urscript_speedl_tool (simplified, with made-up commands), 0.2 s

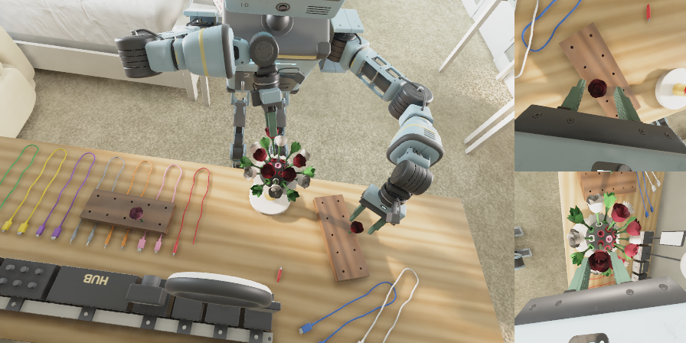R 82 583 488, 18 88 -43, 13 -46 -88, 36. L 369 747 277, -26 93 -25, -81 -7 58, 53. Base. Camera 880, 6 86 51, 100 -7 0

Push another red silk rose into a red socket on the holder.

right: speedl(in_tool([-0.004, 0.004, 0.024, 0.06, -0.02, 0.02]), a=5)
right: rq_move(183)
left: speedl(in_tool([0.000, 0.000, 0.000, 0.00, 0.00, 0.00]), a=5)
left: rq_move(133)
set_base([0.000, 0.000, 0.00])
